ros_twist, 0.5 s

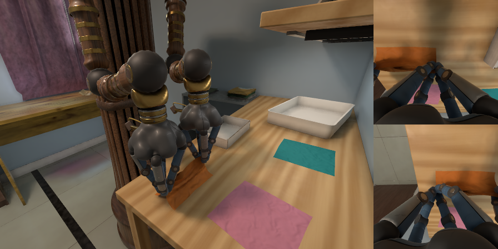R 542 -328 860, 6 -1 -100, 69 72 3, 0, tips 0 -8 183, 13 -4 181, 1 9 183, -11 1 183. L 537 -153 859, 6 2 -100, -72 69 -3, 1, tips 0 8 183, 11 1 184, -2 -13 183, -10 -1 184. Base. Camera 825 -540 1178, -62 68 -40, 75 66 -4

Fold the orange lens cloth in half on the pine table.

right_twist: {linear: {x: 0.017, y: -0.002, z: 0.047}, angular: {x: 0.02, y: -0.25, z: 0.00}}
right_gripper: {position: 0.000}
right_thumb: {thumb_x: 0.000, thumb_y: 0.000, thumb_z: 0.000}
right_index: {index_x: 0.000, index_y: 0.000, index_z: 0.000}
right_middle: {middle_x: 0.000, middle_y: 0.000, middle_z: 0.000}
right_ring: {ring_x: 0.000, ring_y: 0.000, ring_z: 0.000}
left_twist: {linear: {x: 0.017, y: 0.004, z: 0.047}, angular: {x: -0.02, y: -0.24, z: -0.02}}
left_gripper: {position: 0.000}
left_thumb: {thumb_x: 0.000, thumb_y: 0.000, thumb_z: 0.000}
left_index: {index_x: 0.000, index_y: 0.000, index_z: 0.000}
left_middle: {middle_x: 0.000, middle_y: 0.000, middle_z: 0.000}
left_ring: {ring_x: 0.000, ring_y: 0.000, ring_z: 0.000}
cmd_vel: {linear: {x: 0.000, y: 0.000}, angular: {z: 0.000}}
